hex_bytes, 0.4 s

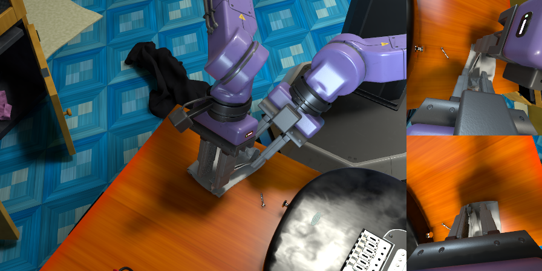R 29 732 464, -13 94 -32, -73 13 67, 26. L 93 729 503, -62 73 -29, -69 -33 64, 26. Camera 1480, 1 80 59, 100 -2 0

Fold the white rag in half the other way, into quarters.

8867506A8800800800B8490C7AD6AE8EF8138C3B9D
